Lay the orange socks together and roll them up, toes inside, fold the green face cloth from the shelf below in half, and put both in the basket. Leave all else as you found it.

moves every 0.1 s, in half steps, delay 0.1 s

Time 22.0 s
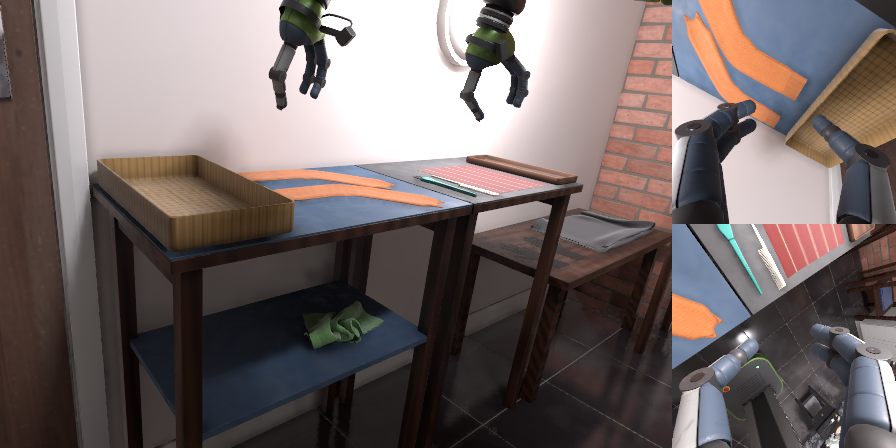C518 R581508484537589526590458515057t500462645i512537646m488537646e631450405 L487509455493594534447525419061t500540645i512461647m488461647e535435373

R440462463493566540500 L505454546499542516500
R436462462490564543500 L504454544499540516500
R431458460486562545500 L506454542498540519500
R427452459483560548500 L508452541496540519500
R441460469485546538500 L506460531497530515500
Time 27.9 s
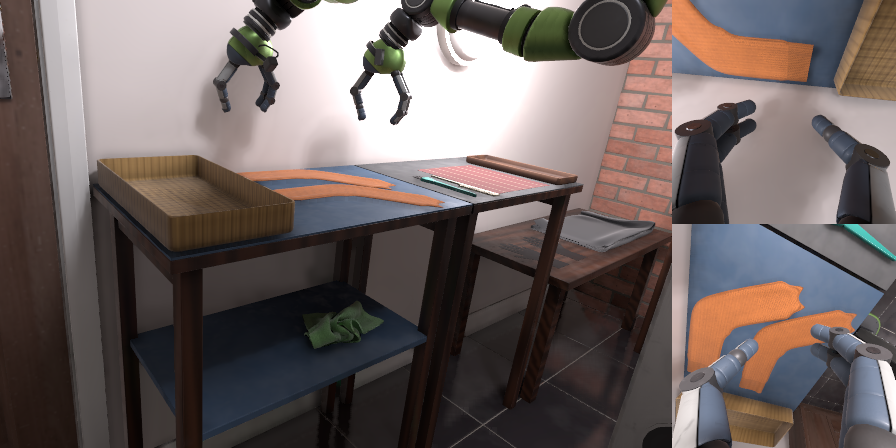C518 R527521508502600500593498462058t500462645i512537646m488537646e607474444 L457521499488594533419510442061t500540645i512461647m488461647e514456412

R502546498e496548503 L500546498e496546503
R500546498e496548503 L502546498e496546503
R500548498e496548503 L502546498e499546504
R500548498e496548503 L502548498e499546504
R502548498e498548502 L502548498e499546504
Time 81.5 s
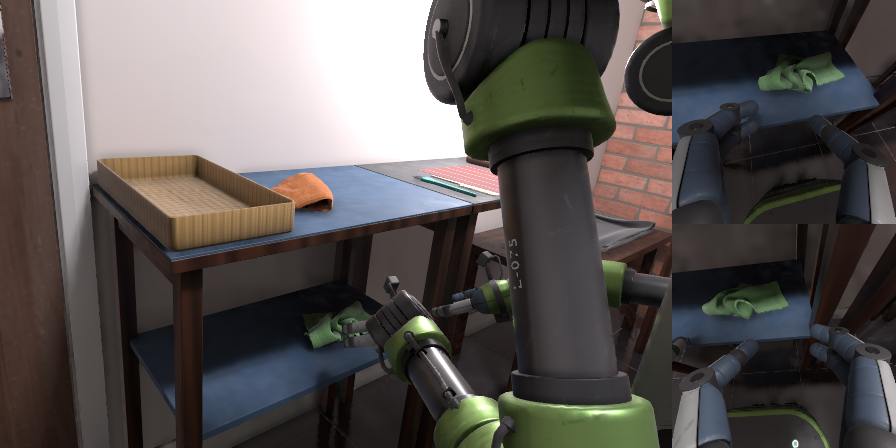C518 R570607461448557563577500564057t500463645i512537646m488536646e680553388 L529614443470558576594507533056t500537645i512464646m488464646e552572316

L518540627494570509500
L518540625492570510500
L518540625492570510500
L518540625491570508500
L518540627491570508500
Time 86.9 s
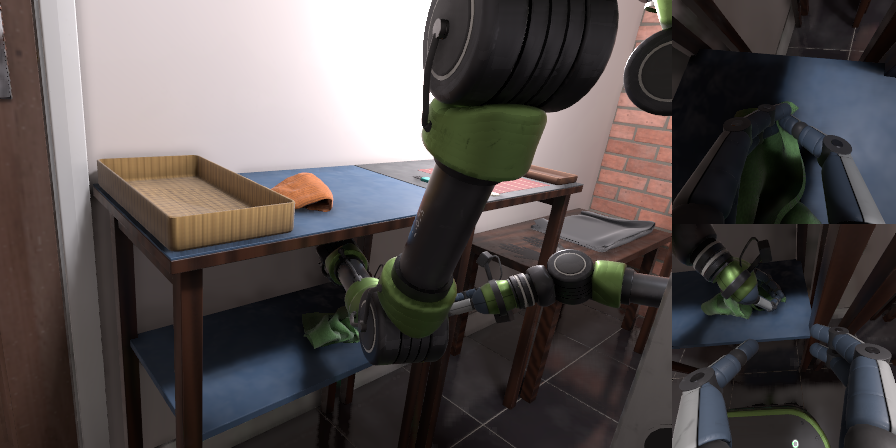C518 R570607461448558563577500564057t500463645i512537646m488536646e680553388 L535635495519575563575530441000t500503644i512500647m488489646e532577388

L500472457514502469500m500517493
L500470457514502469500t500488494i500512494m500512495
L500472459513502471500t500493497i500507496m500508497
L501480471510502480500
Li500508496
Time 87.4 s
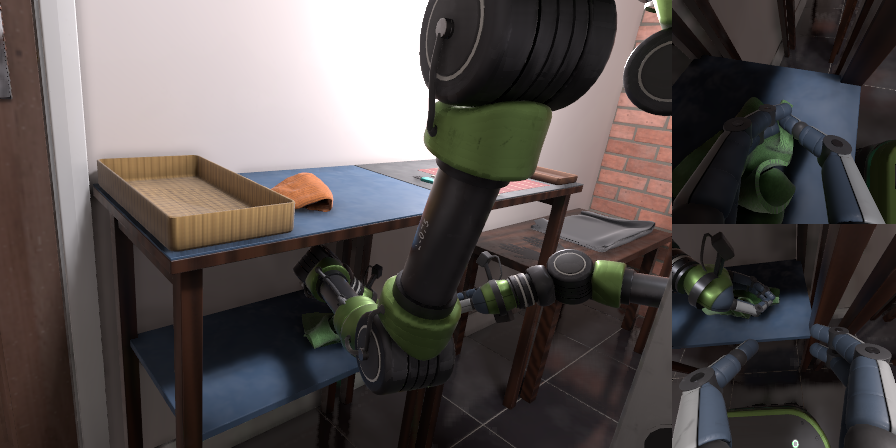C518 R570607461448558563577500564057t500463645i512537646m488536646e680553388 L535629486536563569580518442000t500503644i512499647m488489646e532580378

L499498496501500496500m500508497
hold
hold
L499496474496482499500
L500492447491464496500
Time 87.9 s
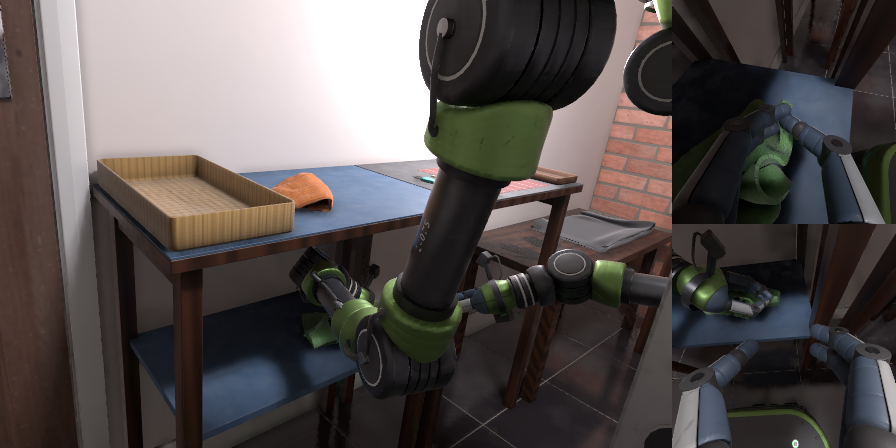C518 R570607461448558563577500564057t500463645i512537646m488536646e680553388 L535628485538561570580516443000t500503644i512499647m488489646e532581377

L498488429488450492500
L498484425488448492500
L500484427488446492500
L502484428488448492500
L507482429488448492500
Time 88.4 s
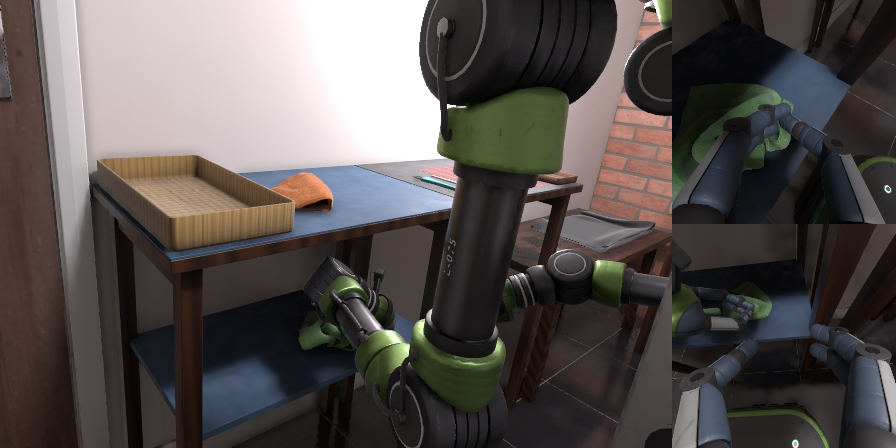C518 R570607461448558563577500564057t500463645i512537646m488536646e680553388 L534625468511567573598507479000t500503644i512499647m488489647e542583351

L509482431488448492500
L513480432488446492500
L518478433489446494500
L522474435489446494500
L524472436488448492500
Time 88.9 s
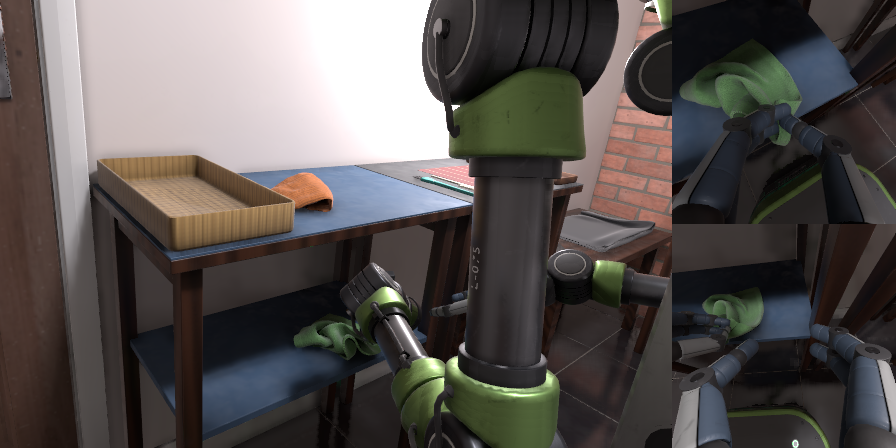C518 R570607461448557563577500564057t500463645i512537646m488536646e680553388 L536621454487573567599502516000t500503644i512499647m488489647e546579333

L524472436488448492500
L525472438486448492500
L527472438486446492500
L525472442488450492500
L517480460495464493500
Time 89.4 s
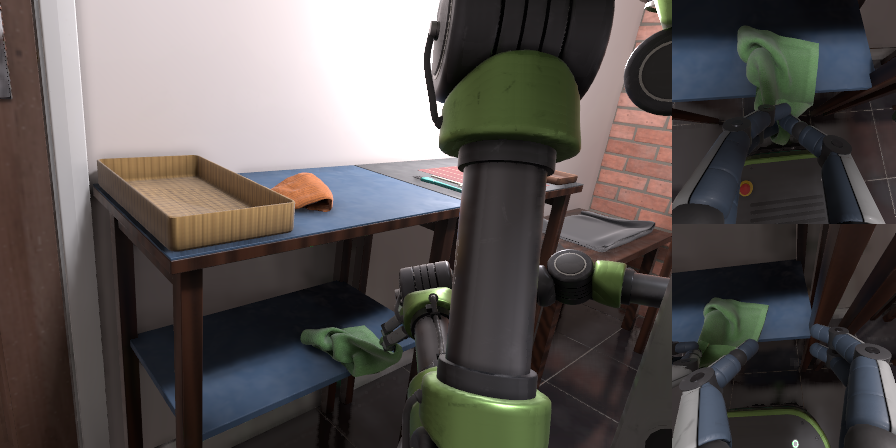C518 R570607461448557563577500564057t500463645i512537646m488536646e680553388 L542615440467581549584501554000t500503644i512499647m488489647e536574318

hold
hold
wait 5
L500500502
hold
hold
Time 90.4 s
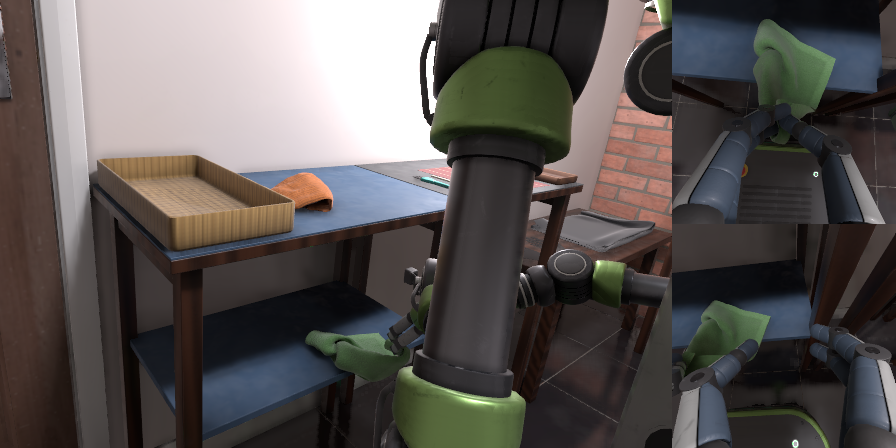C518 R570607461448557563577500564057t500463645i512537646m488536646e680553388 L543613436464582544577500563000t500503644i512499647m488489647e530573316

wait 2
R500496500 L500496500
R500490500e506490509 L500490500e500492502
R500482500e506482509 L500482500e500482502
R500472500e503472507 L500474500e500470500
R500466500e500464502 L500466500e500464500
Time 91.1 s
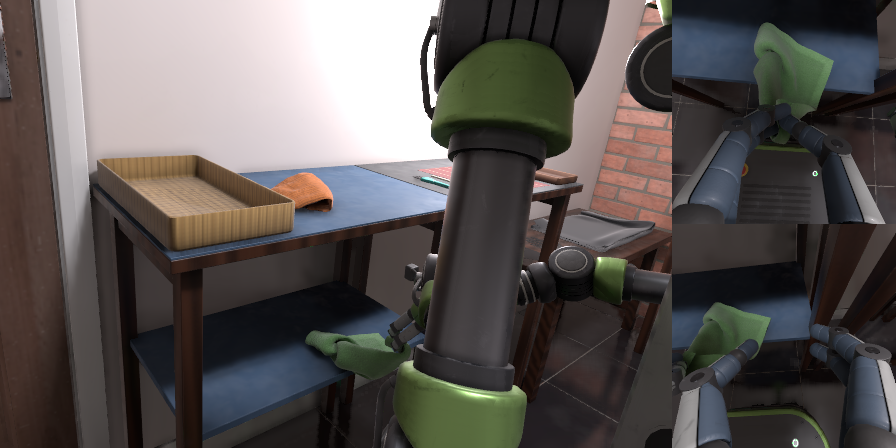C518 R570605461448557563577500564057t500463645i512537646m488536646e680552388 L543611436464582544577500563000t500503644i512499647m488489647e530572317

R500458500e500458502 L498458500e500456500
R500450500e500452500 L498450500e500452502
R500442500e502448500 L500442500e500450502
R500438500e502448500 L500438500e498450502
R500444500e502450500 L500444500e498452502
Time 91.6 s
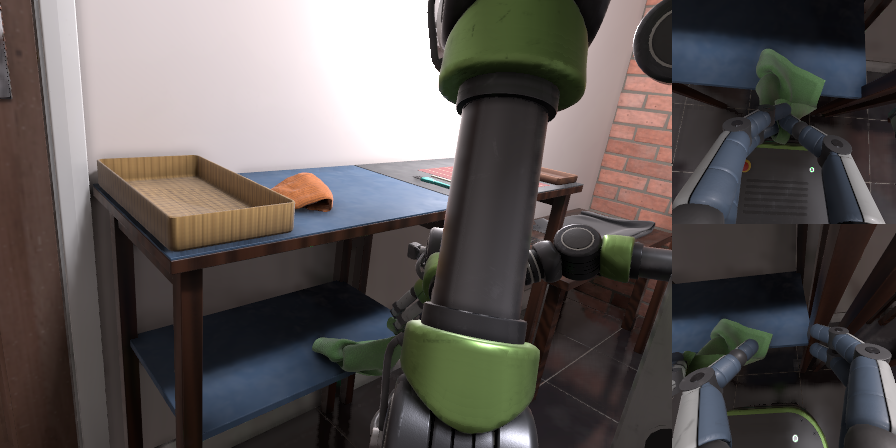C518 R570594461448558563577500564057t500463645i512537646m488536646e681542388 L543600436464582544577500563000t500503644i512499647m488489647e530562317

R500450502e500452502 L500450500e498452502
R500452502e500452502 L500452500e498452500
R498452502e500452502 L500452500e498452500
R498450500e500452502 L500450500e500452500
R500452500e500452502 L500452500e500452500
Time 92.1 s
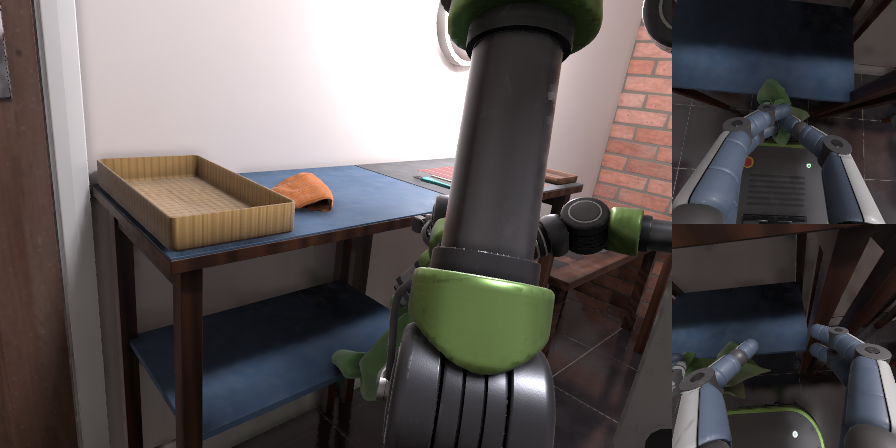C518 R570582461448557563577500563057t500463645i512537646m488536646e681531388 L543589436464582544577500563000t500503644i512499647m488489647e530551317

R500454500e500452500 L500454500e500452500
R500452500e500452500 L500452500e500452502
R500452500e500452500 L500452500e500452502
R500452500e500452502 L500452500e500452502
R500454500e500452502 L500454500e500452500
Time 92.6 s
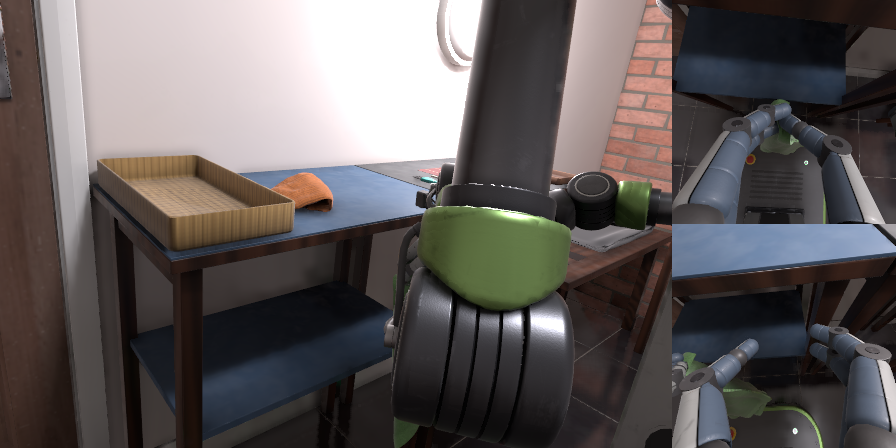C518 R570571461448557563577500564057t500463645i512537646m488536646e681520388 L543578436464582544577500563000t500503644i512499647m488489647e530540317

R500454500e500452502 L500452500e500452500
R500452500e500452500 L500452500e500452500
R500452500e500452500 L498452500e500452502
R500452502e500452500 L498454500e500452502
R500450502e500452500 L500450500e500452502
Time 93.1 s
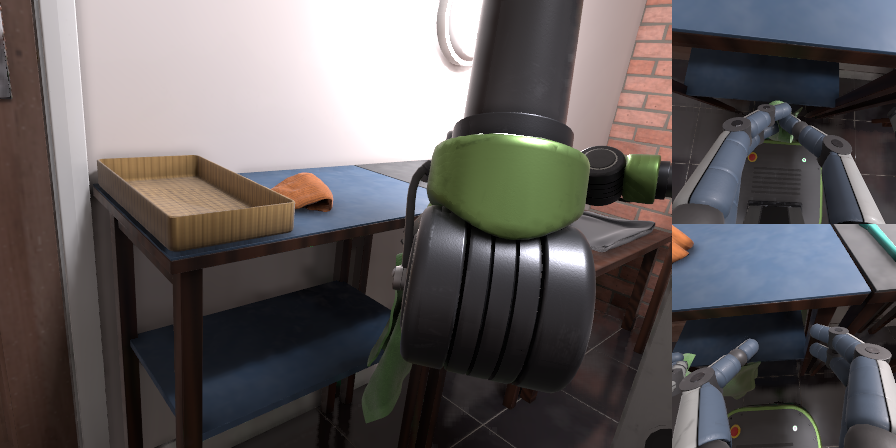C518 R570560461448558563577500564057t500463645i512537646m488536646e681507388 L543566436464582544577500563000t500503644i512499647m488489647e530527317

R500450500e500452500 L500450500e498452502
R500450500e500452502 L500450500e498452502
R500454500e500452502 L500452500e498452500
R500454500e500452502 L500454500e498452500
R500452500e500452502 L500452500e500452500
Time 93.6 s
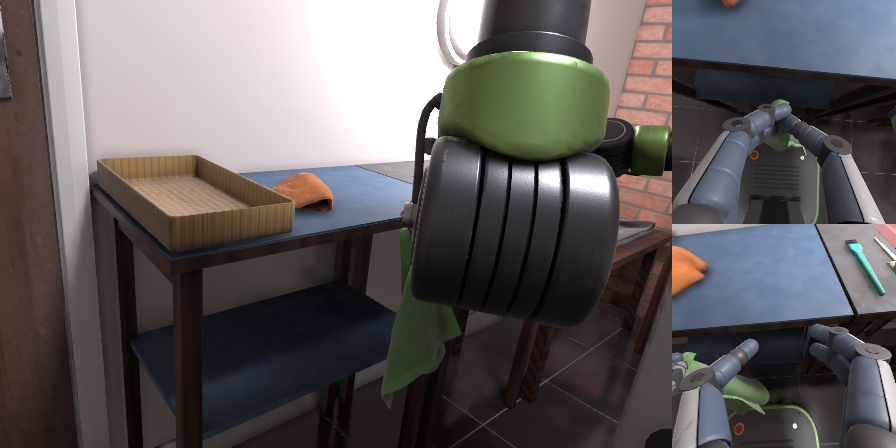C518 R570550461448558563577500564057t500463645i512537646m488536646e681498388 L543556436464582544577500563000t500503644i512499647m488489647e530519317

R500452500e500452502 L500452500e500452500
R500450500e500452500 L500450500e500452502
R500454500e500452500 L500454500e500452500
R500454502e500452500 L500454500e500452500
R500452502e500452500 L500452500e500452500
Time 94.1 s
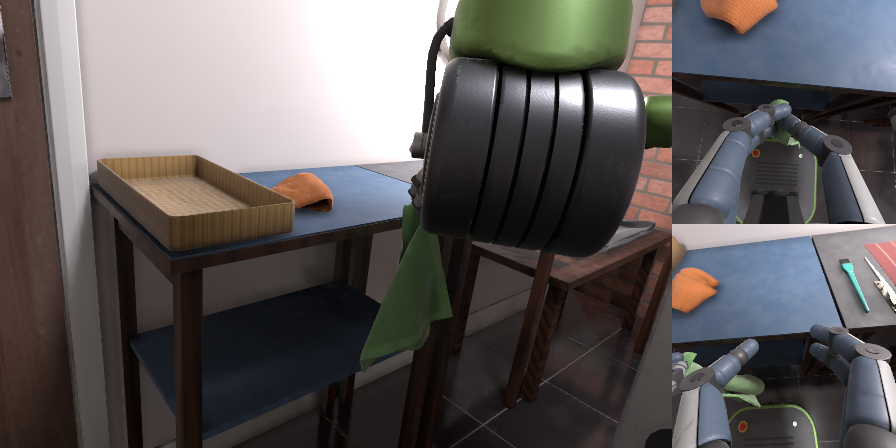C518 R570538461448558563577500564057t500463645i512537646m488536646e681485388 L543544436464582544577500563000t500503644i512499647m488489647e530506317

R500452502e500452502 L500452500e500452502
R500450500e500452502 L498450500e500452502
R500452500e500452502 L498452500e500452502
R500452500e500452502 L500452500e500452500
R500452500e500452502 L500452500e498452500
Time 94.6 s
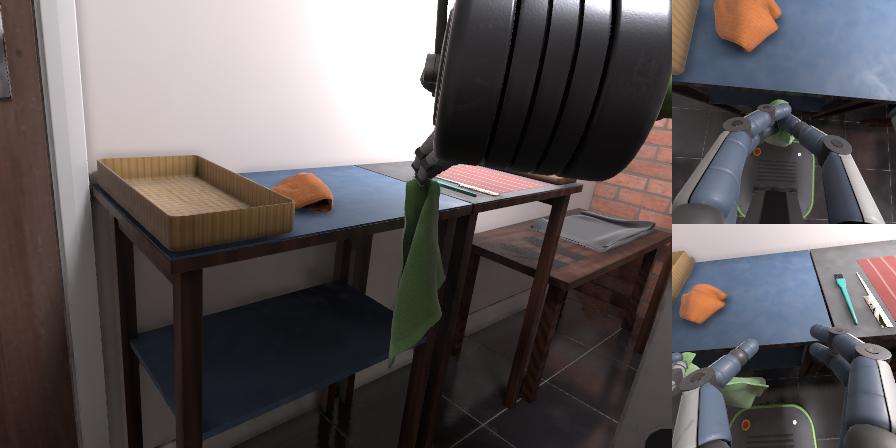C518 R570528461448558563577500564057t500463645i512537646m488536646e681477388 L543534436464582544577500563000t500503644i512499647m488489647e530497317

R500452500e500452502 L500452500e498452500
R500454500e500452502 L500454500e498452500
R500460500e498454502 L500460500e498452500
R500470500e498460502 L500470500e500456500
R498478502e498470502 L500478500e500468500
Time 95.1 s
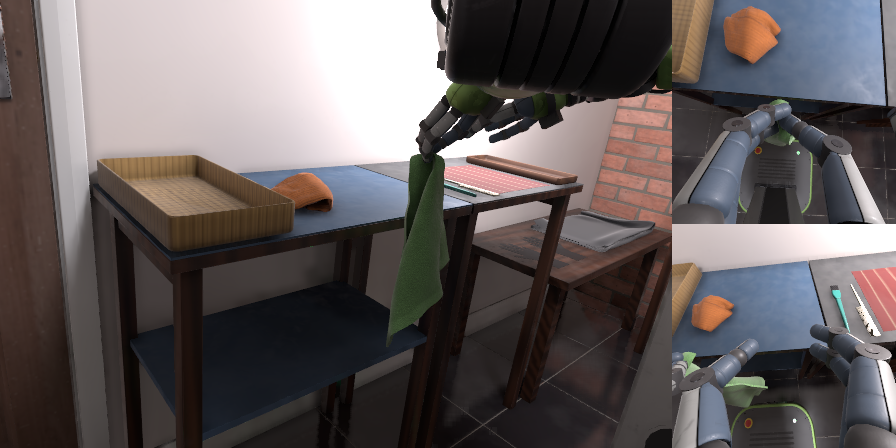C518 R570518461448557563577500564057t500463645i512537646m488536646e681466388 L543524436464582544577500563000t500503644i512499647m488489647e530486317

R500486502 L500486500e500482500
R500494500
hold
hold
hold
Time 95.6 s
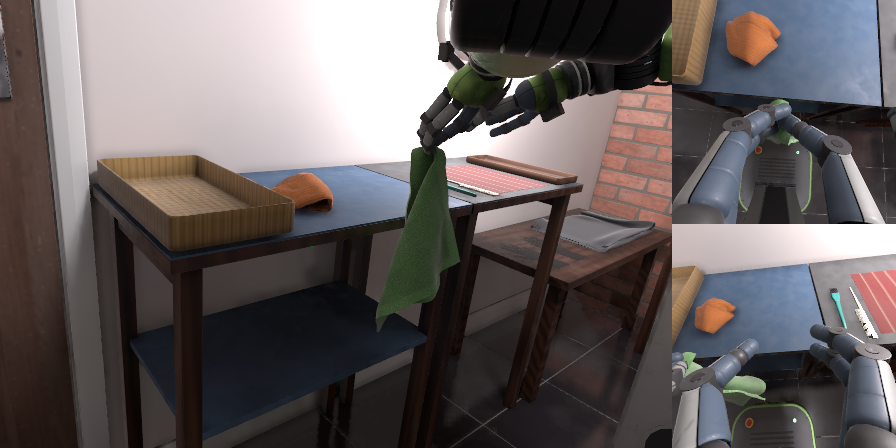C518 R570516461448557563577500564057t500463645i512537646m488536646e680462388 L543522436464582544577500563000t500503644i512499647m488489647e530482317

hold
L498500500
hold
hold
hold
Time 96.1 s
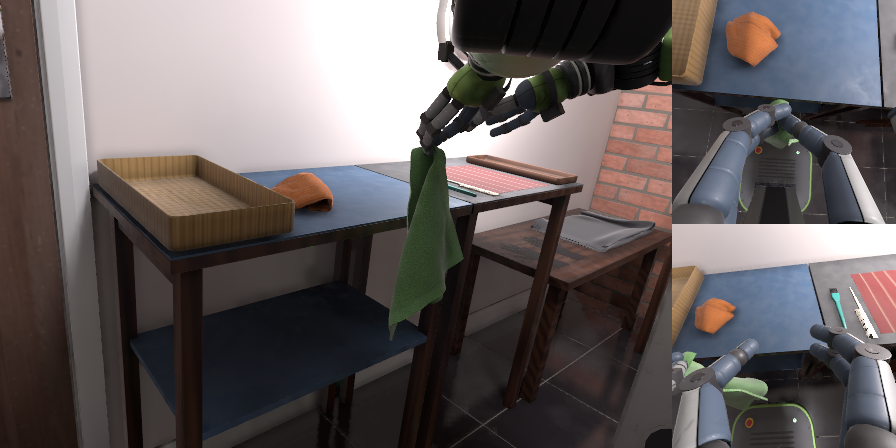C518 R570516461448557563577500564057t500463645i512537646m488536646e680462388 L543522436464582544577500563000t500503644i512499647m488489647e530482317

hold
hold
hold
hold
hold
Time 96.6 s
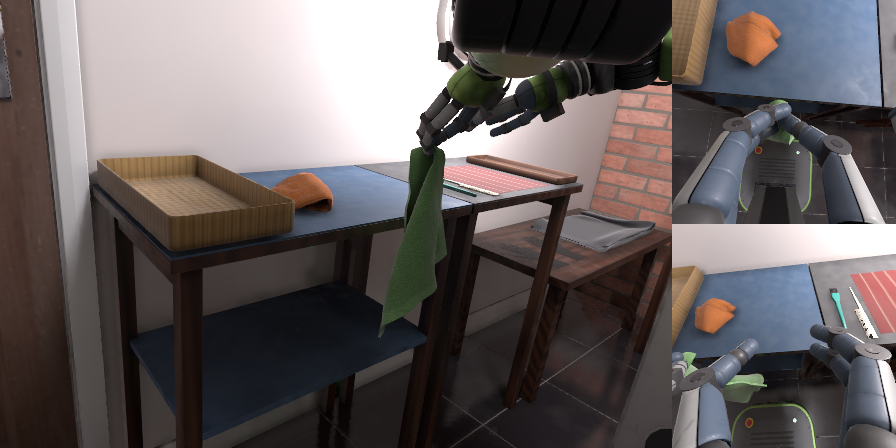C518 R570516461448557563577500564057t500463645i512537646m488536646e680462388 L543522436464582544577500563000t500503644i512499647m488489647e530482317

hold
hold
hold
hold
hold
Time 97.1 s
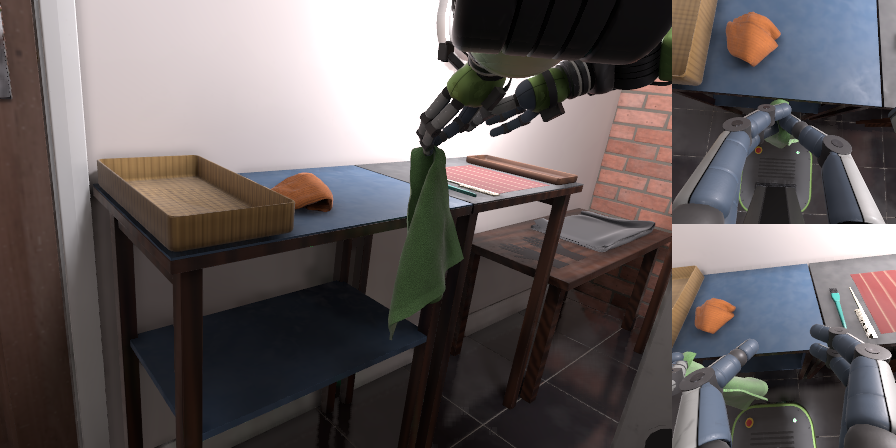C518 R570516461448557563577500564057t500463645i512537646m488536646e680462388 L543522436464582544577500563000t500503644i512499647m488489647e530482317

hold
hold
R475500527493500493500 L483528528496500499500
R452500556483500487500 L464556558493500495500
R436502580478502482500 L450576579491500494500
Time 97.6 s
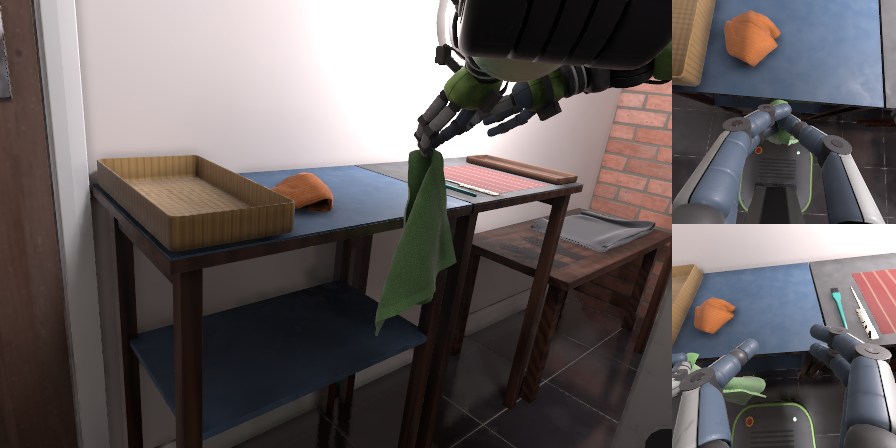C518 R568516463449560562577500564057t500463645i512537646m488536646e678464388 L541525438464583543577500563000t500503644i512499647m488489647e531482318

R439502585475502478500 L447578586493500493500t500491496m500509496
R457502582478500480500 L454570588495500495500t500489495i500511495m500511496
R476500578480500481500 L460558589495500497500t500488494i500513494m500513495
R497498570483500485500 L466544590t500486493i500514493m500514494
R509496568483500487500 L468536590t500484491i500515492m500516493
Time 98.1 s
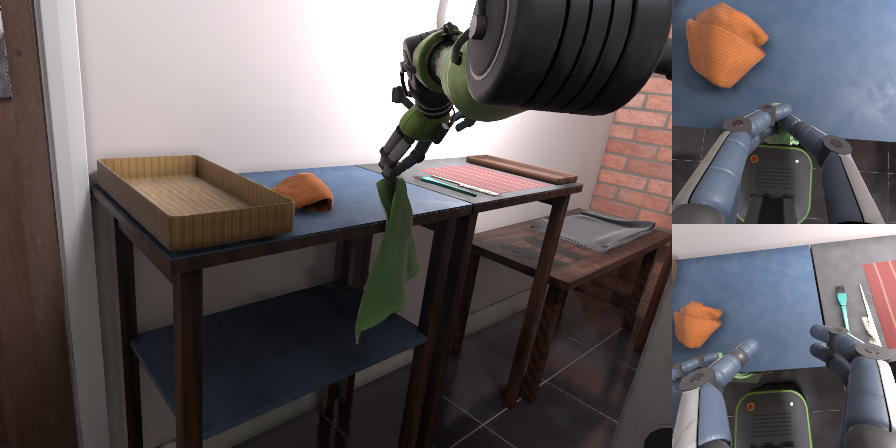C518 R558517481459576550577500563057t500463645i512537646m488536646e652482397 L531541458468586538577501563000t500503644i512500647m488489647e540489337

R516498564486500489500 L471530591500500498500t500482490i500517491m500517492
R520498559486500489500 L469528594
R520498549490500490500 L467520594501500496500i500516491
R519496537493500493500 L465514594503500493500
R517498525 L461508593502500491500
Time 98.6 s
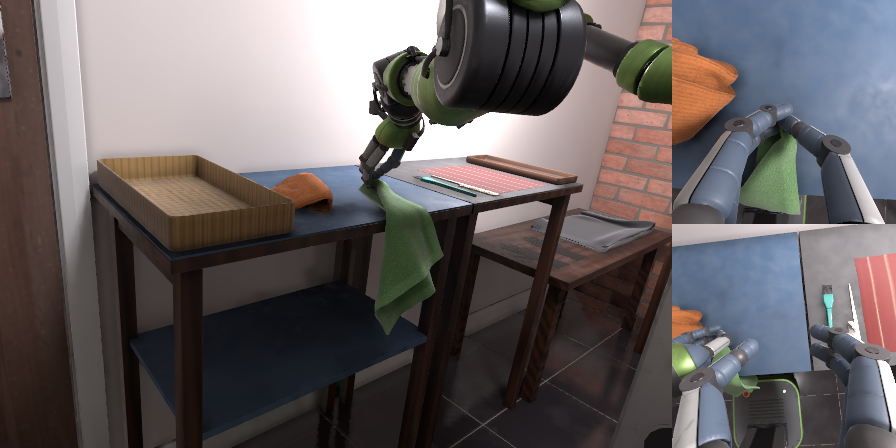C518 R561517494466584542577500563057t500463645i512537646m488536646e636489408 L524548479469587538577500563000t500502644i512501646m488490647e539492359

R518498517498502498500 L461504591502500491500t500488494i500512494m500512495
R517498515 L459502592502500489500t500490495i500510495m500511496
R517498513500500498500 L459500592502500489500t500492496i500508496m500509496
R517498513500500498500 L457500594502500489500t500490495i500510495m500510496
R517498513498500498500 L459500593502500489500t500491496i500509495m500509496
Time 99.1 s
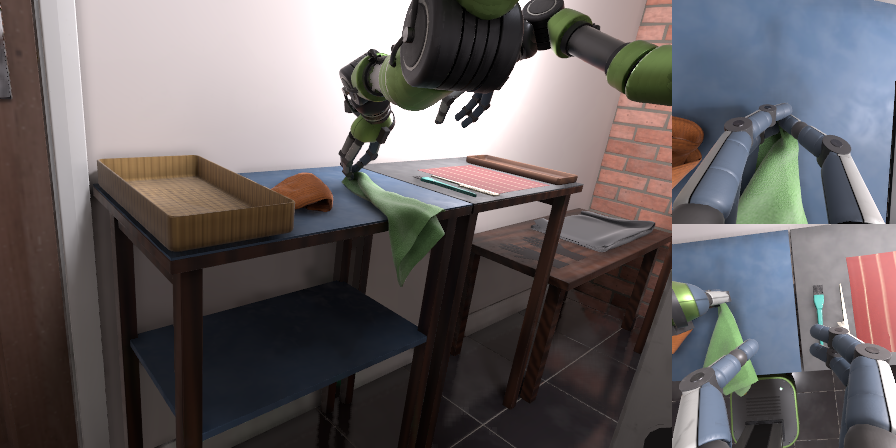C518 R565517498467585540577500563057t500463645i512537646m488536646e633490411 L515549501476589539577493563000t500503644i512500647m488489647e534488382

R519498513498500498500 L459502593504502489500t500492496
R519498513 L459502592504502489500t500490495i500510495m500510496
R517500513500500498500 L460500587502500489500t500488494i500512494m500512495
R516500511 L463500583502500489500t500486492i500514493m500514494
R512500508 L473498558t500484490i500516491m500516492
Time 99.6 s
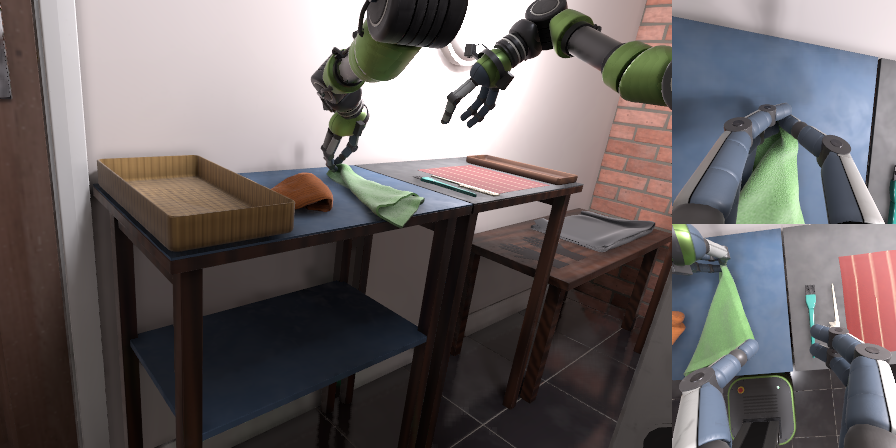C518 R569517502468586539577500563057t500463645i512537646m488536646e631490412 L506550522484590541576485563000t500503644i512500647m488489647e525477407

R507498503 L485498529t500483490i500516491m500517492
hold
R501496496500500500500 Lt500489494i500511494m500511495
Lt500494497i500507496m500508497
R500498498
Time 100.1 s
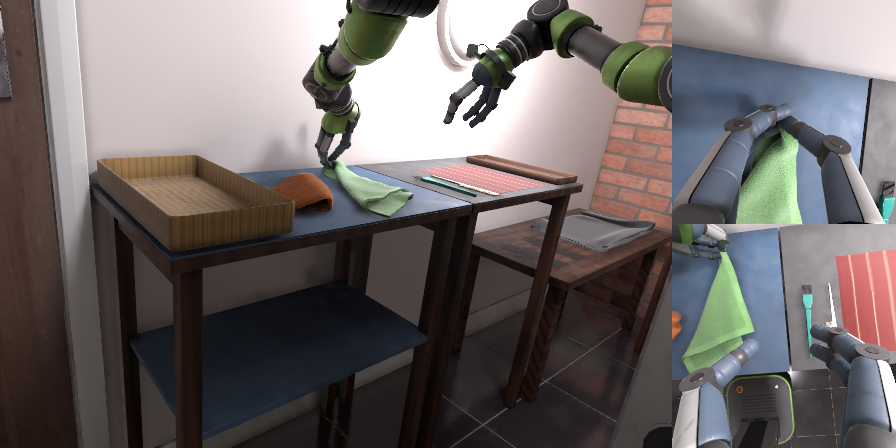C518 R570517503468586539578500563057t500463645i512537646m488536646e630490413 L503550528486590541576483563000t500502644i512500646m488490647e521467419

Lt500493497
Li500508496
R498500498 L501496496
hold
hold
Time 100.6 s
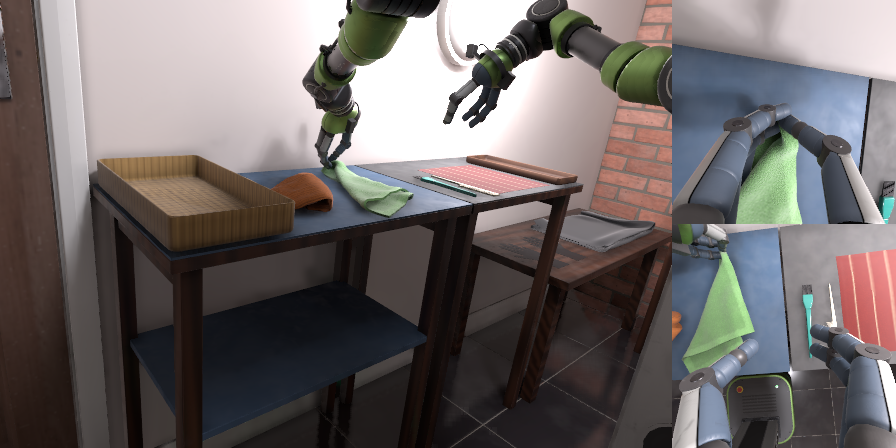C518 R570517503468586539578500563057t500463645i512537646m488536646e630490413 L503550528486590541576483563000t500503644i512500647m488490647e521467419

R500498498 L501498496
hold
hold
R472524493486492492500t500501500i500499500m500499500
R443550489473484485500t500506500i500495500m500495500
R422568485464478481500t500502500i500498500m500498500
